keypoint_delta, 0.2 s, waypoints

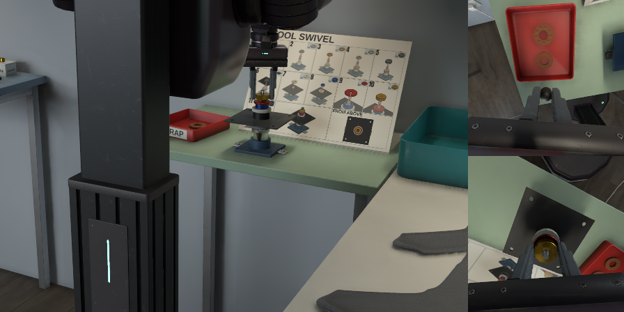R 81 415 1729, 0 100 0, -100 0 -8, 35. L -134 404 1825, 0 100 0, 74 0 -67, 17. Base. Camera 560, 1 32 95, 100 -3 0

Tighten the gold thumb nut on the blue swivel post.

R501499499512499478486499522 L500500500488499511513500488 B500500500
